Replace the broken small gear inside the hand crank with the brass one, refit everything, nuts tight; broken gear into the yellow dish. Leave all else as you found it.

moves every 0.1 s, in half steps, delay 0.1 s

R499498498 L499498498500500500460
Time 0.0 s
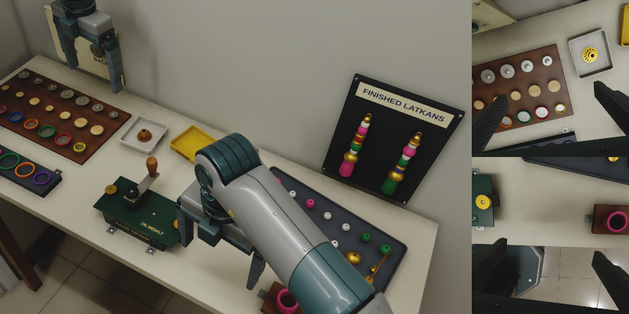C549 R502677336500600500584500445128e546624265 L427667444500600500584500445128e344613428

R503494498 L500498493500530500460
R509490496 L506498484500578500460
R524478493 L514500464500620500460e514520507
R542464491 L525502440500640500460e523516506
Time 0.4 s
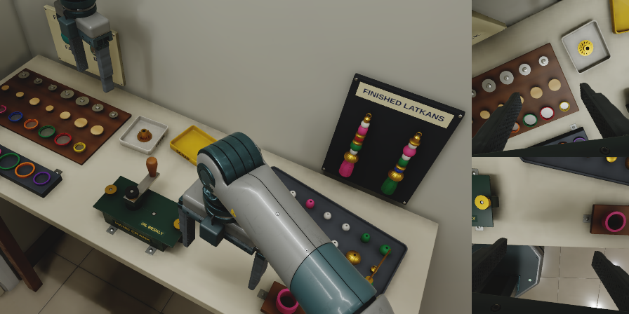C549 R503677335500600500584500445128e547624264 L428667442500600500567500426088e345614428

R560450486 L532502423500646500460e531512503
R574440484 L537502415500646500500e537516504
R583436480 L537504415500646500500e541520504
R584434482 L537504415500646500488e546520503
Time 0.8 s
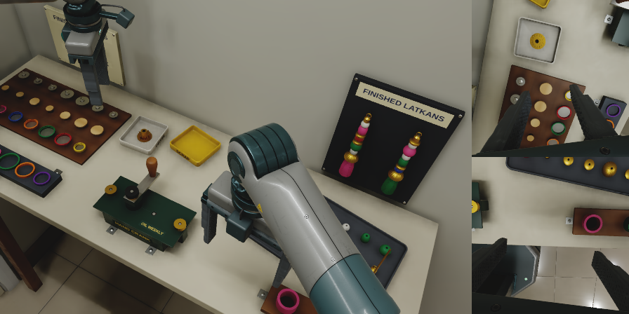C549 R512670334500600500584500445128e546624259 L432668432500600500497500400058e349616429

R584434482e494484473 L535504416500646500500e549520501
R584432482e485462471 L534504414498646501500e554522502
R583432480e480446470 L534504414498646501500e555520499
R583432480e479446476 L535506416498646501500e552500491
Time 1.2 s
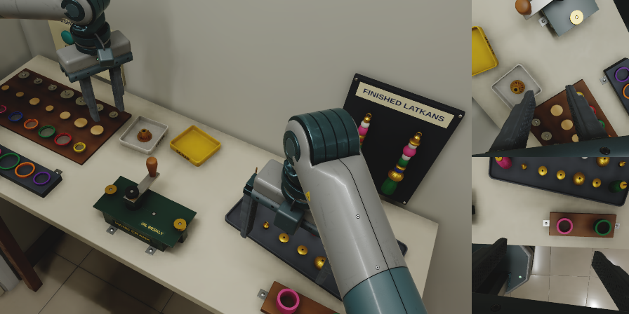C549 R527659331499600500584501445128e545622253 L439669417500600501421500438046e357619429

R584432482e479448483 L535506416499646498500e553498489
R584432482e477448491 L535506416499646498500e558506490
R581434484e479452497 L535506416499646498500e564518491
R572440485e482460505 L533508417500646500500e562502485
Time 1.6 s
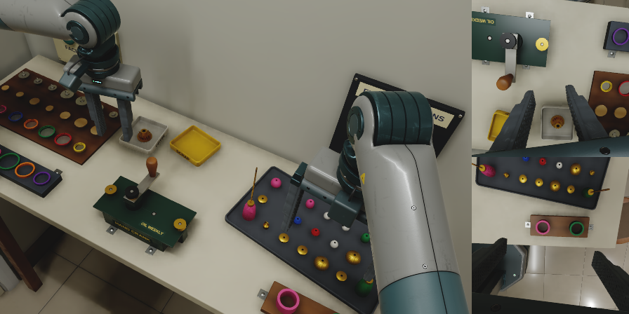C549 R544646327499600500584501445128e542613249 L446670401500600500405500532046e366620427

R557452488e486466507 L533510417500646500500e563502482
R539466490e488472508 L535512416500646500500e567510481
R523478494e492480506 L529516425498646501500e566532487
L523520441498646501500e559546491
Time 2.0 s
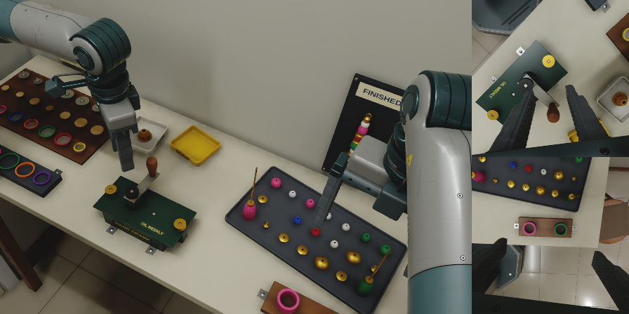C549 R554638325499600500584501445128e539606249 L453672386500600501464499593046e377620425

L514516464500616500500e538538496
L505512482499568498500
hold
hold
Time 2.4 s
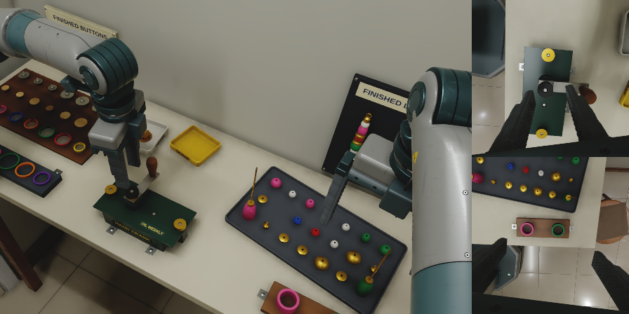C549 R555638325500600500584500445128e538605249 L456675380500600501523499597046e385626423

L497498499500500500500
hold
hold
hold
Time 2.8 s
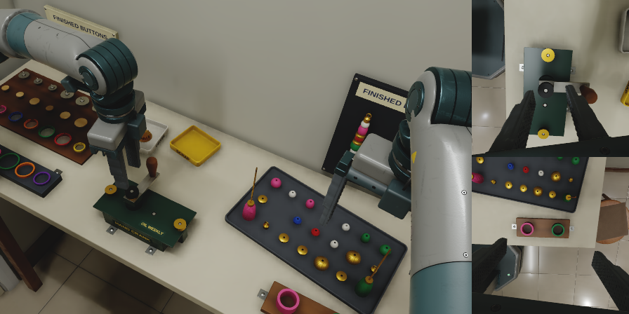C549 R555637325500600500584500445128e538605249 L456675380500600500526500597046e385627423

hold
hold
R493496500 L494498499
R492494498
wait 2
R497498499
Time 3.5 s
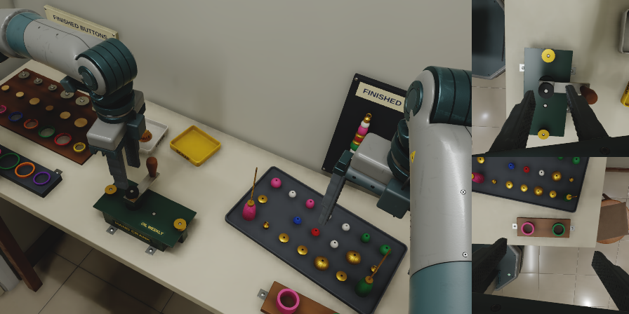C549 R554637325500600500584500445128e538605249 L455675380500600500525500597046e385626423

L497498499
L497500499
L499516491500508500500
L502538482500516500500
L504558481500516500500
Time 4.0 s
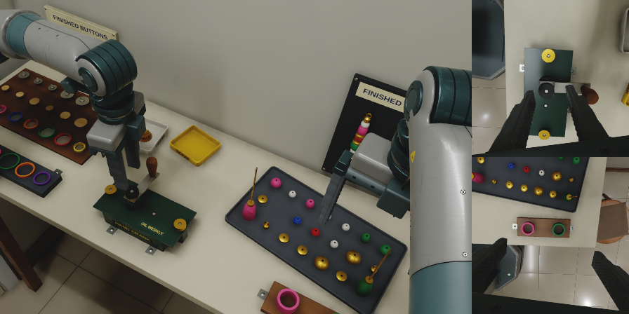C549 R555637325500600500584500445128e538605249 L455676379500600500528500596046e385627423

L504564488
L499548496499504498500
L496526498
L497506499
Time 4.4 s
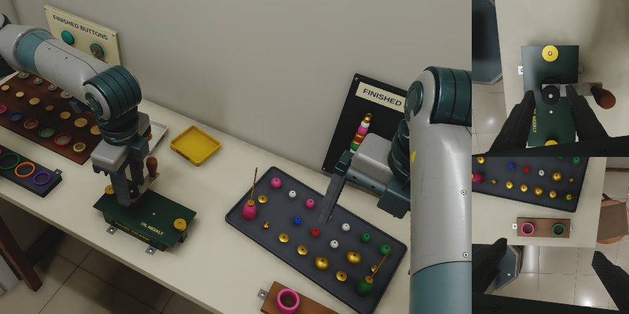C549 R555637325500600500584500445128e538605249 L456686377500600500533500594046e387634424

L497500499500500500500
hold
L497498499500500500460
L497498499500500500460
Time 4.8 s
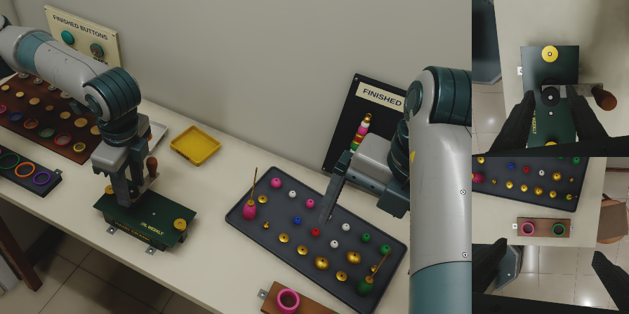C549 R555637325500600500584500445128e538605249 L456687378500600500533500594046e387635424

L497498499500500500462
hold
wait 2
L497498499500452500500e499488498
L497498499500402500500
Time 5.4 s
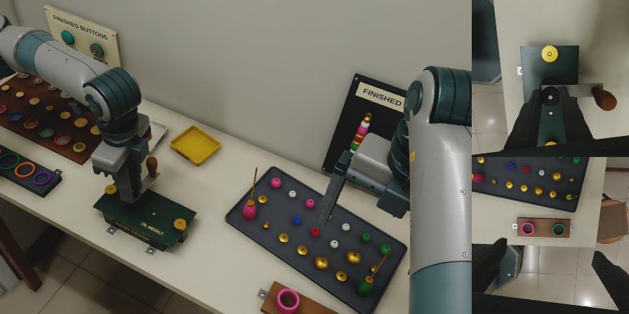C549 R555637325500600500584500445128e538605249 L456687378500600500533500594026e387635424

L497498499500364500500e491466497
L497498499500352500500
L497498499500352500500
L497498499500352500500e494470494
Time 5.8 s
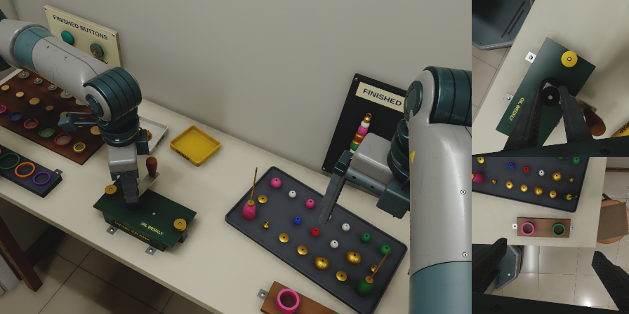C549 R555637325500600500584500445128e538605249 L456687377500600500469500595026e386630424

L497498499500352500500
L497498499500352500500e490460492
L497498499500352500500
L497498499500354500500
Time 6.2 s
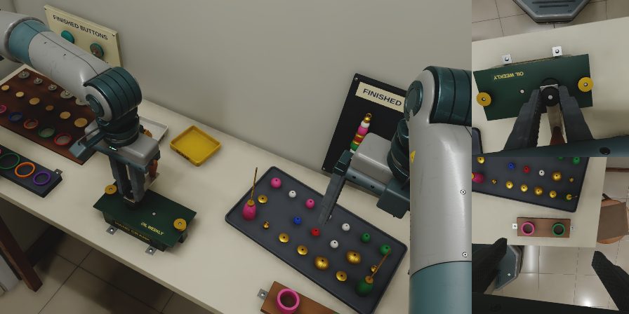C549 R555637325500600500584500445128e538605249 L456687377500600500407500536026e384624423

L497498499500354500500e495462489
L497498499500352500500
L497498499500352500500e494454485
L496498501500352500500
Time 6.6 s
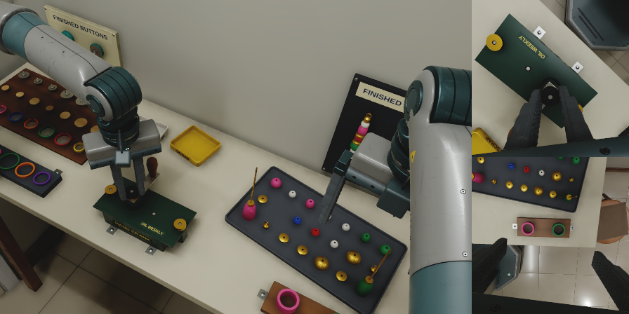C549 R555637325500600500584500445128e538605249 L456687377500600500413500451026e383617421

L496498501500354500500
L494498499500354500500e497454478
L494498499500352500500
L496498498501352502500e499446470
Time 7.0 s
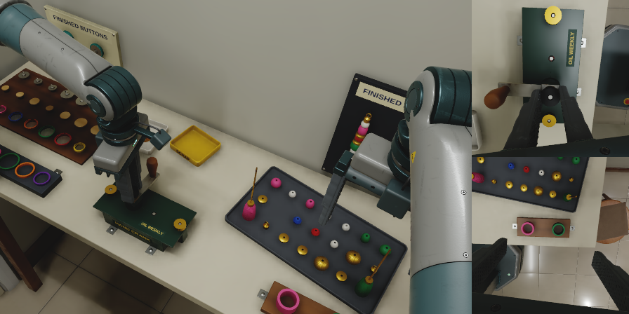C549 R555637325500600500584500445128e538605249 L456687377500600499482499402026e382609418

L496498498501352502500
L496498498501354502500e503446464
L496498498501354502500
L496498498501354502500e504442459
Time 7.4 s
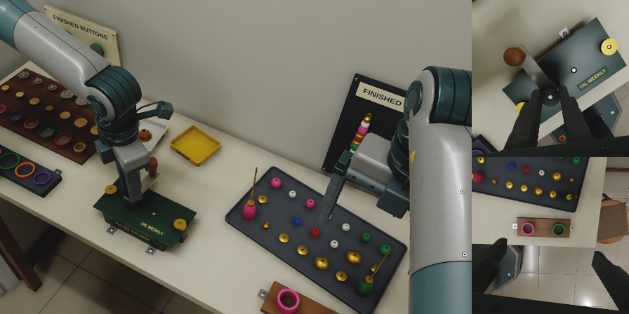C549 R555637325500600500584500445128e538605249 L456687378501600500565499424026e381600413

L496498498500352500500
L496498498500352500500e508440451
L496498498498352501500
L496498498498362501500e511446444
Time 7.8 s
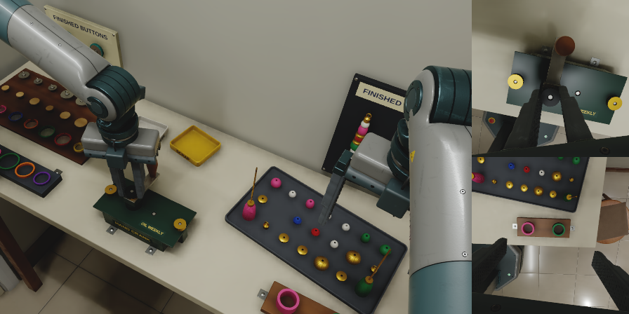C549 R555637325500600500584500445128e538605249 L456687378501600500600499502026e381590406

L496498498498402501500
hold
hold
L496498498500498500500
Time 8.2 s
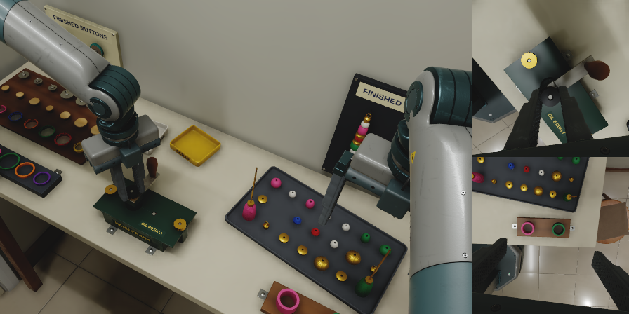C549 R555637325500600500584500445128e538605249 L456687378501600500580500560026e382582398

hold
hold
L496498498500546500510
L496498498500594500509
